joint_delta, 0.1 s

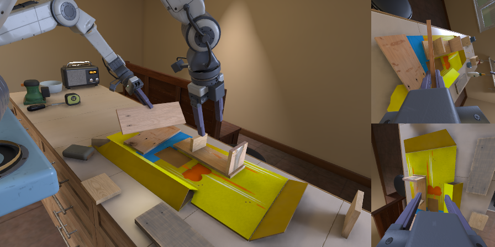R joints 17 21 116 23 25 56, 731 -281 263, 38 5 -92, -93 5 -38, 60. L joints 14 61 76 61 61 -59, 845 132 162, 21 -74 -64, -17 -68 72, 11. Torso joints 879. Camera 290 -596 494, 68 62 -40, 70 -71 8

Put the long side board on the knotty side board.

R483540461485486418500 L539542509589508472489
